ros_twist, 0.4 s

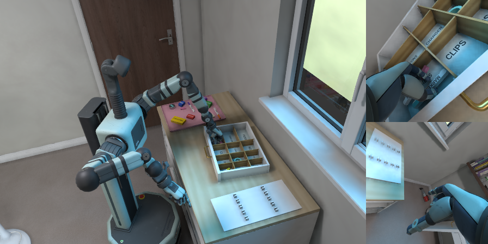R 441 -332 992, 1 0 -100, 97 -25 1, 61, tips 13 -11 103, 12 90 104, 5 37 62, -8 34 55. L 479 318 769, -25 -18 -95, -88 -37 30, 14, tips 13 -21 105, 12 -58 105, 6 -36 57, -8 -34 51. Base. Camera 742 -1071 2025, -25 76 -60, 96 25 -9

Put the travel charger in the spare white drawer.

right_twist: {linear: {x: 0.000, y: 0.000, z: 0.000}, angular: {x: 0.00, y: 0.00, z: 0.00}}
right_gripper: {position: 0.061}
right_thumb: {thumb_x: 0.000, thumb_y: 0.000, thumb_z: 0.000}
right_index: {index_x: 0.000, index_y: 0.000, index_z: 0.000}
right_middle: {middle_x: 0.000, middle_y: 0.000, middle_z: 0.000}
right_ring: {ring_x: 0.000, ring_y: 0.000, ring_z: 0.000}
left_twist: {linear: {x: -0.001, y: 0.003, z: 0.121}, angular: {x: 0.00, y: 0.00, z: 0.00}}
left_gripper: {position: 0.014}
left_thumb: {thumb_x: 0.000, thumb_y: 0.006, thumb_z: 0.000}
left_index: {index_x: 0.001, index_y: -0.005, index_z: 0.001}
left_middle: {middle_x: -0.002, middle_y: 0.000, middle_z: 0.005}
left_ring: {ring_x: 0.000, ring_y: 0.000, ring_z: 0.003}
cmd_vel: {linear: {x: 0.000, y: 0.000}, angular: {z: 0.000}}
